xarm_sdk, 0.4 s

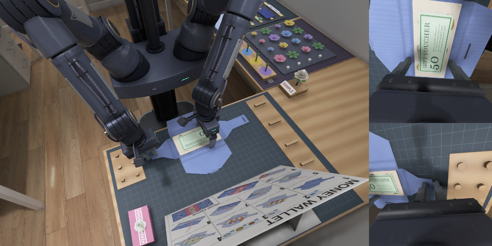R 433 -180 22, 0 17 -98, 1 -98 -17, 21. L 430 35 13, 0 0 -100, -100 -1 0, 99. Base. Camera 799 -152 694, -54 16 -82, 38 92 -7
right.set_servo_cartesian([432.7, -180.1, 21.8, -170.1, -0.4, 0.7])
right.set_gripper_position(160)
left.set_servo_cartesian([429.9, 34.9, 13.3, 180.0, -0.3, -89.4])
left.set_gripper_position(767)
base.move(0.0, 0.0, 0.0)

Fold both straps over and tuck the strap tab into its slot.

right.set_servo_cartesian([432.2, -170.7, 48.9, -169.9, -0.3, 0.7])
right.set_gripper_position(155)
left.set_servo_cartesian([429.3, 34.9, 6.9, 179.8, -0.4, -89.4])
left.set_gripper_position(769)
